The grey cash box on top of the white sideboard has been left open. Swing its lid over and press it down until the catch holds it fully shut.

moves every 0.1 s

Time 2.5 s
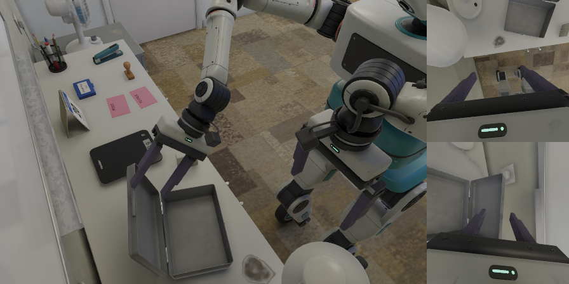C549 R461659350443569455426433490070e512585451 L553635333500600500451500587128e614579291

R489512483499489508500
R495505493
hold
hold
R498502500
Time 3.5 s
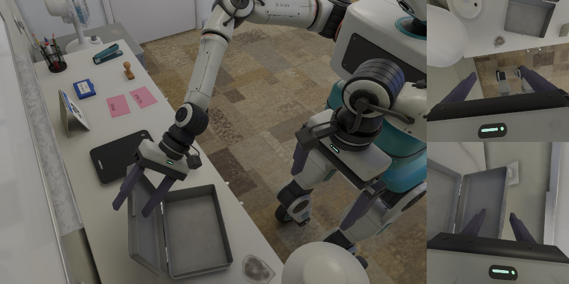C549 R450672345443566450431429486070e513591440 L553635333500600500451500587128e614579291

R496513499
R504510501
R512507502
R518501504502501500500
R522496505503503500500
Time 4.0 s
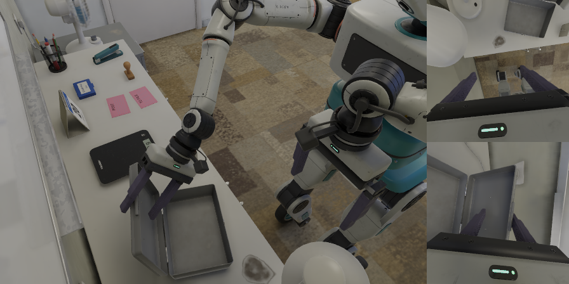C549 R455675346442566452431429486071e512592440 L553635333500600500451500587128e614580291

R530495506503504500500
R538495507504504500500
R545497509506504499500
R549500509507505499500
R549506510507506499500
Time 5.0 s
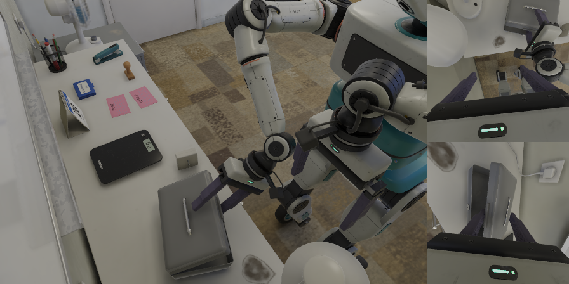C549 R496689355436575483427434485071e521589423 L553635333500600500451500587128e614580291

R514525503504504500500
R515519503
R515514503
R515512503
R515512503e500512497
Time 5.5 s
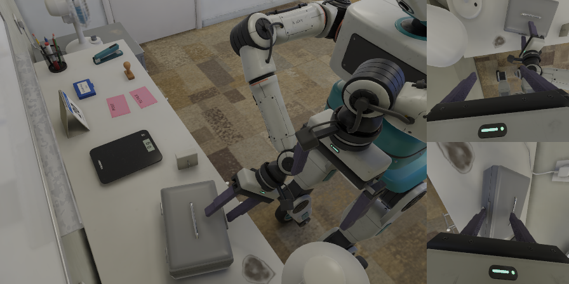C549 R504698356435575486426434485070e524596416 L553635333500600500451500587128e614580291

R515514503e497519500
R509517503e499519498
R503519501e500516498
R500520499
R501525500501500498500e499520499
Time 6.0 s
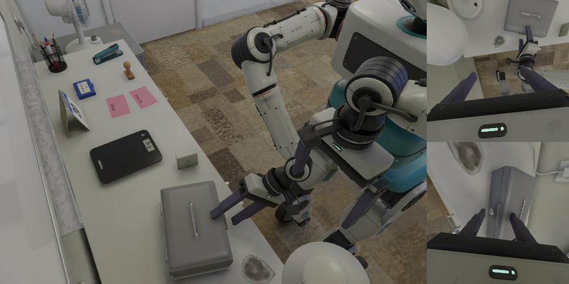C549 R507704357432572486429431487073e524605414 L553635333500600500451500587128e614579291

R501525501e497519504
Re496512505
R502524501
hold
R503521502503498490505
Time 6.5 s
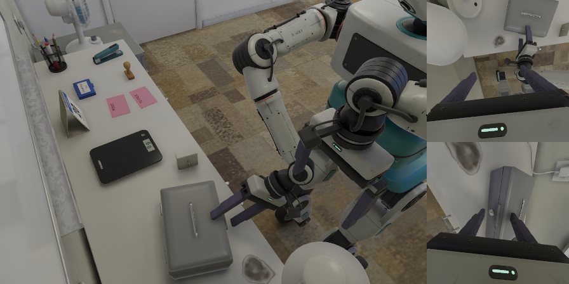C549 R507704356429569486432428487075e524608413 L553635333500600500451500587128e614580291

R504507502
R507491503502499490540
R513474504501500493540
R515459503501500497540
R519456504501500499540
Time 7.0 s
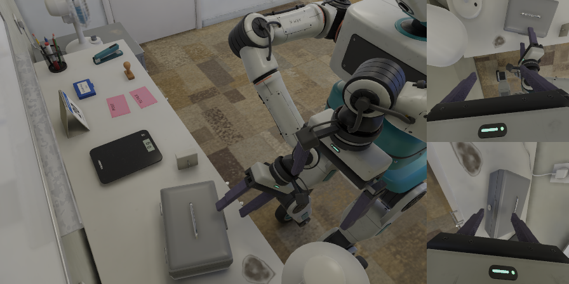C549 R513691358435575487426434485090e522598417 L553635333500600500451500587128e614580291

R519458504500500499540
R519459504500500499527
R518462504
R511477503
hold
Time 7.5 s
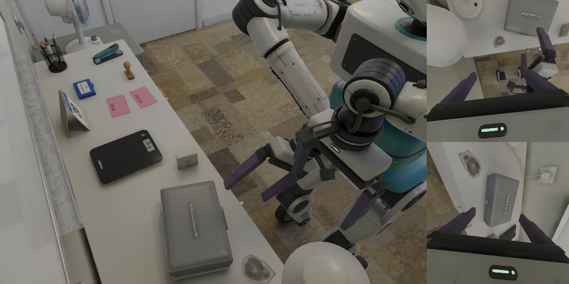C549 R521673360436576486426435485128e524584420 L553635333500600500451500587128e614580291

hold
hold
R500500499
hold
hold
hold
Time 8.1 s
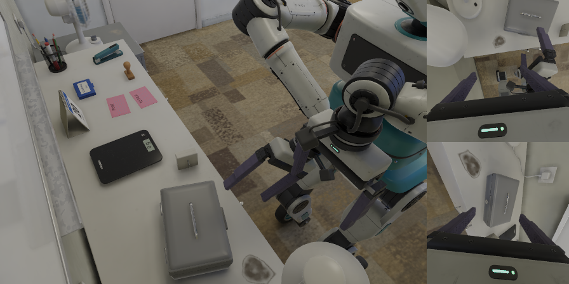C549 R521673360436576487426435485128e524584420 L553635333500600500451500587128e614580291

hold
hold
hold
hold
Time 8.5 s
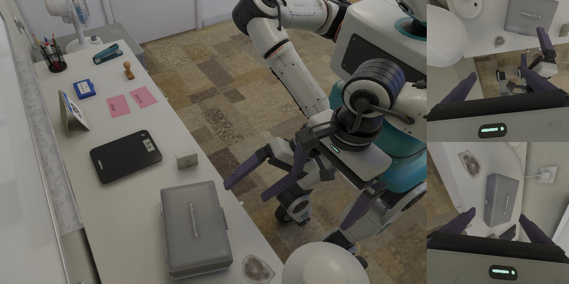C549 R521673359436576487426435485128e524584420 L553635333500600500451500587128e614580291

hold
hold
hold
hold
hold
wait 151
done
